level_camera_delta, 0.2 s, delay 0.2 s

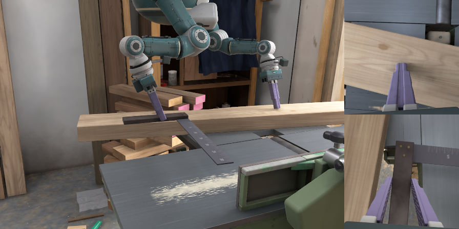R -36 291 945, 35 93 10, 27 1 -96, 38. L 408 325 1178, 18 93 -31, -87 0 -49, 0. Camera 394, 0 29 96, 100 0 0

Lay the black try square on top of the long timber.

R491498535500452500462 L499504500500500500500
